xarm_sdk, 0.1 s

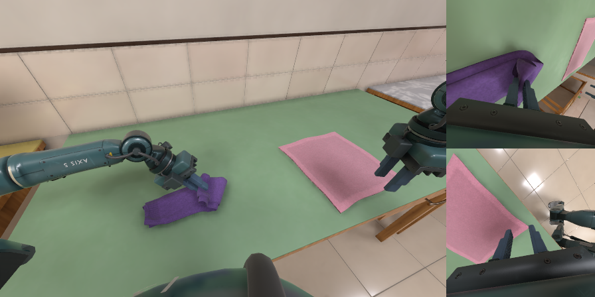R 441 -315 954, -1 -1 -100, -100 -1 1, 34. L 404 132 862, 14 -62 -77, 18 -75 64, 11. Base. Camera 113 16 1271, 75 14 -65, 18 -98 0
right.set_servo_cartesian([440.6, -315.3, 954.1, 179.7, -0.4, -89.2])
right.set_gripper_position(264)
left.set_servo_cartesian([404.3, 132.4, 862.1, 140.3, 0.6, 13.1])
left.set_gripper_position(82)
base.move(0.0, 0.0, 0.0)

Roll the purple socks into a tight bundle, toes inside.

right.set_servo_cartesian([440.8, -315.4, 954.0, 179.7, -0.4, -89.2])
left.set_servo_cartesian([404.4, 134.4, 863.7, 139.8, 0.6, 13.8])
left.set_gripper_position(233)
